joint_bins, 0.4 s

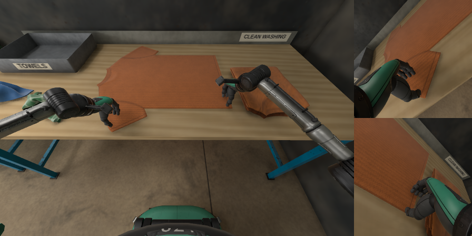R joints 45 41 -40 93 33 -69 34, 600 -231 31, 0 -2 -100, 100 0 0, 45, tips 15 17 124, 21 77 125, 4 77 125, -12 78 122, -28 80 110. L joints 38 72 -48 120 44 -55 44, 481 263 38, 1 0 -100, -99 13 -1, 46, tips 15 -16 124, 21 -77 125, 4 -77 125, -12 -78 122, -27 -80 109. Torso joints 241. Base. Head 0 45. Camera 136 0 485, 61 0 -79, 0 -100 0

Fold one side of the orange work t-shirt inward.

127 125 126 123 125 133 128 121 128 128 128 128 128 128 128 128 128 128 128 128 128 128 128 125 125 126 124 123 131 128 122 128 128 128 128 128 128 128 128 128 128 128 128 128 128 128 128 128 128 128 128 128
